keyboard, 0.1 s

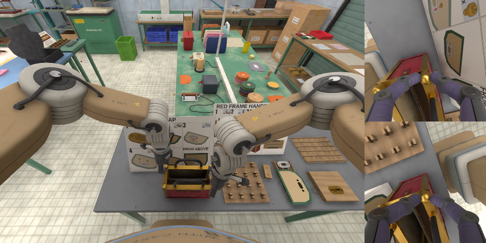R 122 567 174, 0 100 0, -39 0 -92, 13, tips 0 -15 145, 0 15 146. L -72 572 257, 0 100 0, 25 0 97, 12, tips 0 15 145, 0 -14 146. Base. Head 0 48. Camera 730, 0 74 67, 100 0 0

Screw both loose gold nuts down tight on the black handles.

R> z4 L> z5 thumb 0 2 0 index 0 -2 0
